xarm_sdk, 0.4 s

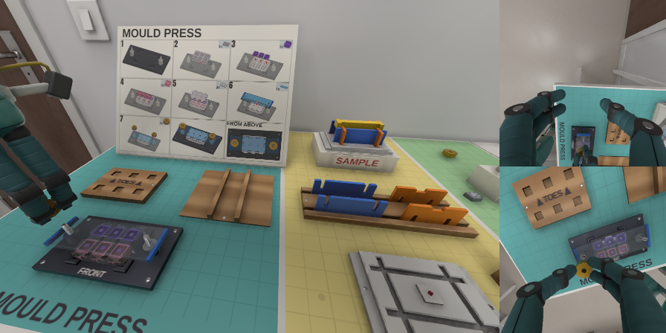R 399 191 83, -1 0 -100, -59 -81 0, 16, tips 0 -17 145, 12 15 146, -12 17 146. L 451 366 139, 0 0 -100, 94 -35 0, 50, tips 0 34 146, 12 -33 146, -12 -32 146. Base. Head -12 34. Camera 195 -18 241, 81 -17 -57, -20 -98 0
right.set_servo_cartesian([398.8, 190.8, 83.0, 179.7, 0.3, -36.0])
right.set_gripper_position(109)
right.move_thumb(0.0, -17.4, 144.7)
right.move_index(11.5, 14.6, 145.9)
right.move_middle(-11.5, 17.2, 146.3)
left.set_servo_cartesian([451.4, 366.2, 138.8, 180.0, -0.3, 69.7])
left.set_gripper_position(335)
left.move_thumb(0.0, 34.1, 145.5)
left.move_index(11.5, -33.1, 146.3)
left.move_middle(-11.5, -32.5, 146.3)
base.move(0.0, 0.0, 0.0)
head.move(-11.6, 34.4)

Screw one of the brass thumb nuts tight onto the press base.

right.set_servo_cartesian([399.5, 190.1, 69.8, 180.1, 0.2, -36.2])
right.set_gripper_position(13)
right.move_thumb(0.0, -11.4, 142.7)
right.move_index(11.5, 10.6, 145.0)
right.move_middle(-11.5, 9.2, 144.3)
left.set_servo_cartesian([451.3, 366.3, 139.2, 179.9, -0.3, 69.7])
left.set_gripper_position(336)
left.move_thumb(0.0, 34.5, 145.6)
left.move_index(11.5, -32.6, 146.3)
left.move_middle(-11.5, -32.7, 146.2)
base.move(-0.1, 0.0, 0.0)
